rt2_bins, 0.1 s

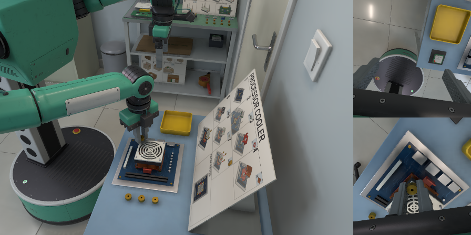R 608 -174 79, 1 -1 -100, 42 91 0, 16. L 559 94 225, 0 0 -100, 26 -97 0, 110. Camera 909 -685 675, -26 71 -66, 93 37 4

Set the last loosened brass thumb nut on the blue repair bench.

0 128 128 128 128 128 172 236 128 128 128 128 128 128 0
